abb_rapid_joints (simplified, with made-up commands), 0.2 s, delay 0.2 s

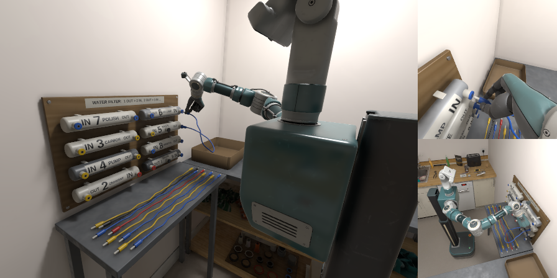R joints 108 48 -92 72 58 -85 114, 716 -370 362, 52 16 -84, 17 -98 -9, 2, tips 17 35 125, 16 58 126, 6 45 63, -10 43 56, -22 42 51. Torso joints 694. Base. Camera -34 412 505, 58 -77 -27, -79 -61 5
MoveAbsJ [107.7,48.1,-91.8,71.5,58.2,-84.7,113.7], v10, fine, tool0;
g_MoveTo 1.7;
Set_thumb [16.7,34.9,124.6];
Set_index [15.8,58.0,125.6];
Set_middle [6.4,45.3,62.6];
Set_ring [-9.8,42.9,56.0];
Set_little [-21.9,41.5,51.3];
Set_torso [693.6];
Set_base [0.0,0.0,0.0];

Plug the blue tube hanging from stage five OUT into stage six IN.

MoveAbsJ [107.4,47.4,-91.6,70.0,58.3,-83.8,112.5], v30, fine, tool0;
g_MoveTo 0.0;
Set_thumb [15.7,47.9,119.6];
Set_index [17.7,45.5,121.3];
Set_middle [6.3,45.2,62.5];
Set_ring [-9.9,43.1,55.7];
Set_little [-21.5,41.5,51.4];
